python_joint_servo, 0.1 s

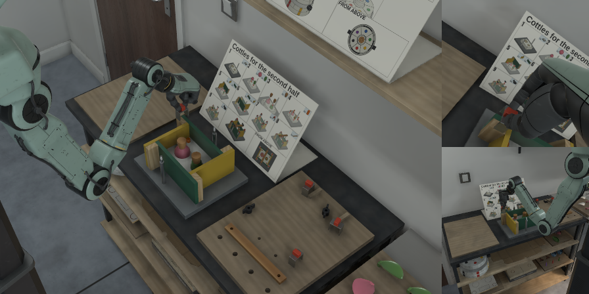R joints -7 12 118 -7 -92 17, 621 61 186, 5 8 -100, 98 -19 3, 1, tips 19 41 148, 21 69 150, 8 54 76, -13 51 67. Torso joints 764. Camera -315 -942 1434, 51 46 -73, 67 -75 0
arm.servo_j([-0.117, 0.213, 2.055, -0.129, -1.599, 0.289])
arm.gripper.move(0.001)
arm.move_thumb(0.019, 0.041, 0.148)
arm.move_index(0.021, 0.069, 0.150)
arm.move_middle(0.008, 0.054, 0.076)
arm.move_ring(-0.013, 0.051, 0.067)
torso.move(0.764)

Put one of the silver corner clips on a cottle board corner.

arm.servo_j([-0.115, 0.209, 2.056, -0.124, -1.591, 0.289])
arm.gripper.move(0.000)
arm.move_thumb(0.021, 0.052, 0.146)
arm.move_index(0.023, 0.060, 0.148)
